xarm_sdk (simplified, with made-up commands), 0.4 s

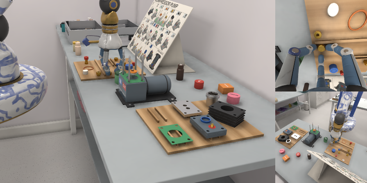R 447 -97 27, 0 0 -100, 84 55 0, 31, tips 0 -24 147, 20 12 146, -20 12 147. Base. Camera -198 -958 406, 62 67 -40, 74 -67 3
arm.set_servo_cartesian([447.1, -97.0, 27.2, 179.9, 0.0, 123.2])
arm.set_gripper_position(183)
arm.move_thumb(0.0, -23.6, 146.8)
arm.move_index(19.8, 11.7, 146.1)
arm.move_middle(-20.2, 11.5, 146.7)
base.move(0.0, 0.0, 0.0)

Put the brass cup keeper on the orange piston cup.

arm.set_servo_cartesian([446.8, -96.9, 22.2, 179.8, 0.1, 123.2])
arm.set_gripper_position(153)
arm.move_thumb(0.0, -18.3, 146.6)
arm.move_index(16.8, 9.7, 147.1)
arm.move_middle(-16.2, 8.7, 146.6)
